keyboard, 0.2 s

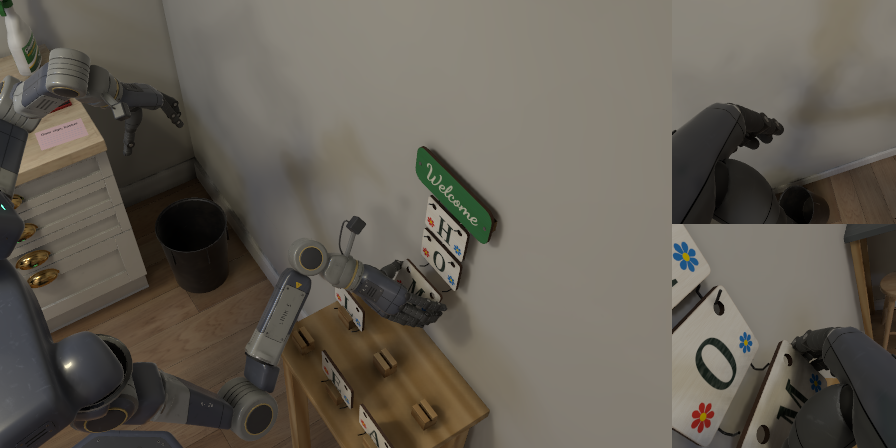R 161 1181 823, 72 53 45, 53 1 -85, 96, tips 15 -12 122, 21 110 122, 4 108 123, -12 108 121, -28 104 102. L -359 1003 1058, 0 100 0, -72 0 -70, 96, tips 15 12 123, 21 -106 124, 4 -106 125, -13 -107 122, -28 -104 102. Base. Camera 1428, 0 77 64, 100 0 0

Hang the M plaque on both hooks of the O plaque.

R> d2 w1 l1 x5
